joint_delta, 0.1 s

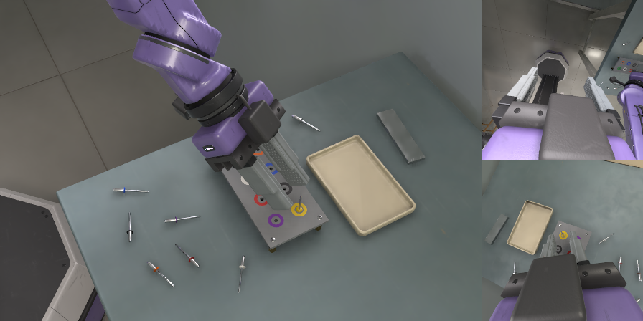R joints 138 1 -20 119 55 23 -22, 477 -489 906, 34 -59 -74, -87 -50 0, 29. L joints 140 -14 46 55 14 -105 79, 504 -81 1157, 0 0 -100, 0 -100 0, 94. Torso joints 742. Camera 247 -810 1499, 27 52 -81, 88 -47 0

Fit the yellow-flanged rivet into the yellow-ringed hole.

R572394471550668403420516 L501501500502499502499500
